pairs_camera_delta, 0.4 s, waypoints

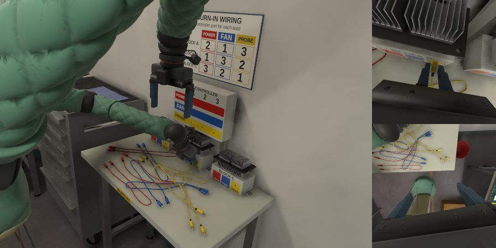R -45 -45 759, -6 92 39, 81 28 -52, 110. L 32 172 1223, 36 63 69, 68 33 -65, 20. Base. Camera 1476, 6 -92 -39

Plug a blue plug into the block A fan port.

R: position x=+0 y=+0 z=+0 rotation rx=-0.1 ry=+0.0 rz=-0.1 | L: position x=-24 y=-35 z=-24 rotation rx=+0.2 ry=-2.9 rz=-1.1 | base forward=+0 left=+0 turn_left=+0.0
